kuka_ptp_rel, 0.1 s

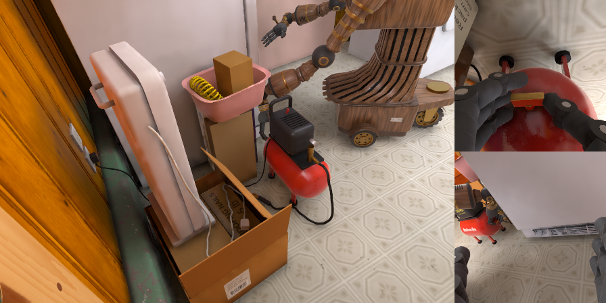R joints 12 35 57 113 -86 8, 535 -356 400, 33 91 -24, 83 -40 -39, 126, tips 0 -75 145, 23 74 147, 0 74 147, -23 74 147. L joints 25 0 37 -29 -82 35, 470 351 157, -28 48 -83, -89 -45 5, 31, tips 0 22 143, 23 -11 143, 0 -27 147, -23 -25 147. Torso joints 340. Camera 323 1490 1099, 25 -71 -66, -97 -23 -13

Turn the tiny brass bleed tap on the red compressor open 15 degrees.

L: PTP_REL {A1 -2.20, A2 -0.56, A3 3.10, A4 -2.32, A5 0.77, A6 1.75}
L: GRIP(15.5)
